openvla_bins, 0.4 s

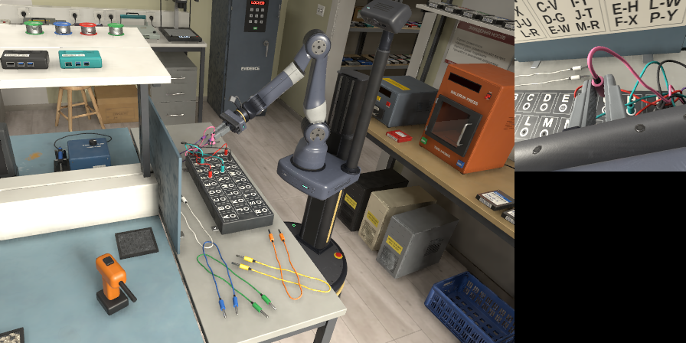R -169 -146 1599, -75 60 -29, -63 -50 60, 12. Base. Camera 924, 12 -85 -52

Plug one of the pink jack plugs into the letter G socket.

110 180 135 133 141 115 0 128 128 128
